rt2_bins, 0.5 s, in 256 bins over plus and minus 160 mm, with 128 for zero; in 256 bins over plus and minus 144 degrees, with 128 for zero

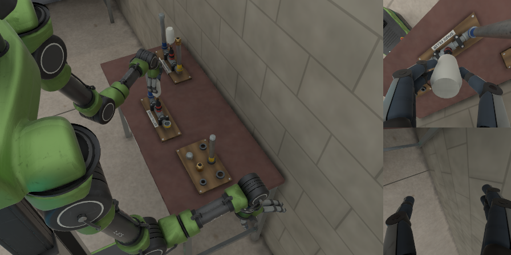R 582 -236 1008, 55 -11 -83, 82 -13 56, 126, tips 0 -75 146, 12 74 147, -12 74 147. L 497 577 967, -2 -2 -100, 67 74 -3, 38, tips 0 29 145, 12 -26 146, -12 -26 146. Base. Camera 154 -593 2129, 26 58 -78, 90 -43 -1

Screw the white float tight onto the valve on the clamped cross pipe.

0 128 128 128 128 128 128 0 128 128 128 128 128 128 128 128 128 128 128 128 128 128 172 160 128 131 128 128 123 128 128 122 128 128 128 128
